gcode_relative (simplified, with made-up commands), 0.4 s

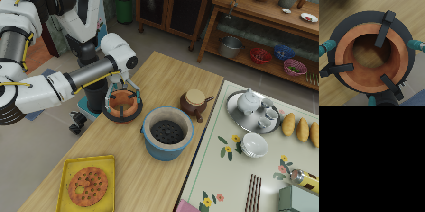R 359 -140 849, 0 0 -100, -88 -47 0, 148, tips 0 -81 200, 70 40 200, -70 40 200. Camera 750 -540 1539, -26 55 -80, 84 53 9

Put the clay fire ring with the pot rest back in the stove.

G91 G1 X0.7 Y0.1 Z-13.0 A0.0 B0.0 C0.0 S169.1
M100 (thumb) 0.0 -3.6 0.1
M100 (index) 4.4 2.3 0.1
M100 (middle) -4.3 2.3 0.1
